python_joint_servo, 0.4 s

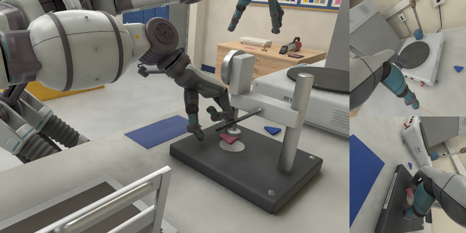R joints -32 84 66 134 52 -59 8, 598 -467 909, 26 -45 -86, 86 50 0, 39, tips 20 17 146, 22 100 147, 8 54 93. L joints 134 18 -76 99 65 -98 76, 744 -117 1113, 0 0 -100, -100 0 0, 119, tips 22 14 152, 30 -130 154, 6 -130 154. Torso joints 319. Camera 495 -1090 1224, 1 91 -41, 100 1 4
right.servo_j([-0.565, 1.469, 1.149, 2.342, 0.906, -1.024, 0.141])
right.gripper.move(0.039)
right.move_thumb(0.020, 0.017, 0.146)
right.move_index(0.022, 0.100, 0.147)
right.move_middle(0.008, 0.054, 0.093)
left.servo_j([2.346, 0.307, -1.331, 1.725, 1.140, -1.715, 1.332])
left.gripper.move(0.119)
left.move_thumb(0.022, 0.014, 0.152)
left.move_index(0.030, -0.130, 0.154)
left.move_middle(0.006, -0.130, 0.154)
torso.move(0.319)

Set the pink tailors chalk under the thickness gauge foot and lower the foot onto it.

right.servo_j([-0.650, 1.438, 1.238, 2.308, 0.944, -0.989, 0.076])
right.gripper.move(0.040)
right.move_thumb(0.022, 0.016, 0.146)
left.servo_j([2.347, 0.307, -1.331, 1.724, 1.140, -1.716, 1.331])
